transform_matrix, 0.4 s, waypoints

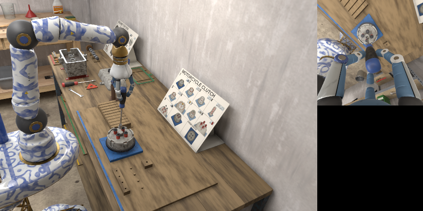R 419 -69 326, 2 -3 -100, 24 -97 3, 28, tips 0 -20 146, 21 12 150, -19 12 149. Base. Camera -36 -923 919, 51 66 -56, 82 -57 7
matrix: 0.970 0.242 0.018 0.419 0.243 -0.970 -0.027 -0.069 0.011 0.030 -0.999 0.326; gripper: 0.028; thumb: 0.000 -0.020 0.146; index: 0.021 0.012 0.150; middle: -0.019 0.012 0.149
base: 0.000 0.000 0.000

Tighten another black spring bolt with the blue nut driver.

matrix: 0.541 0.841 0.035 0.413 0.841 -0.540 -0.015 -0.063 0.006 0.037 -0.999 0.325; gripper: 0.013; thumb: 0.000 -0.015 0.144; index: 0.015 0.008 0.148; middle: -0.012 0.008 0.147
